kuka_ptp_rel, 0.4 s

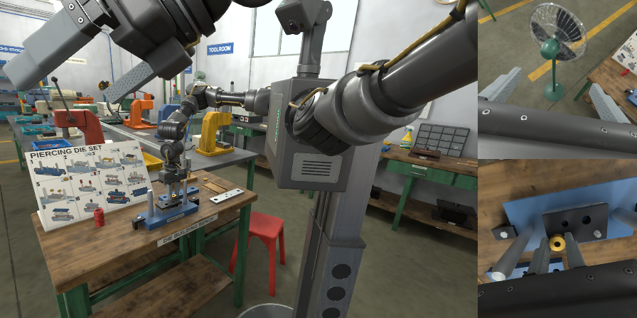R joints 95 21 -126 99 -55 0 -154, 505 -190 79, 0 1 -100, 64 77 0, 24. L joints 28 116 14 141 -65 3 -38, 409 449 531, 80 4 -60, -6 -99 -15, 110. Torso joints 800. Base. Camera 237 702 536, 0 -96 -29, -100 -1 6

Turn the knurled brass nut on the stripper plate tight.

R: PTP_REL {A1 -0.89, A2 0.57, A3 1.70, A4 -0.15, A5 -1.53, A6 -0.60, A7 10.36}
R: GRIP(12.3)
